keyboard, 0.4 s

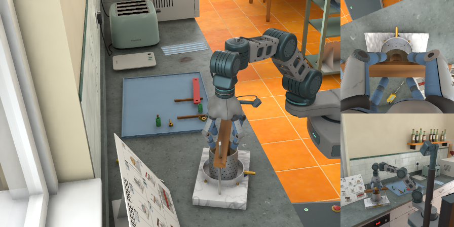R 123 837 1172, -1 100 0, -82 -1 -57, 75, tips 0 -48 157, 46 0 157, 0 46 157, -46 0 157. Base. Camera 1927, -3 53 85, 100 6 0

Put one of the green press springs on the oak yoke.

> z3 middle 0 -2 0 ring 2 0 1
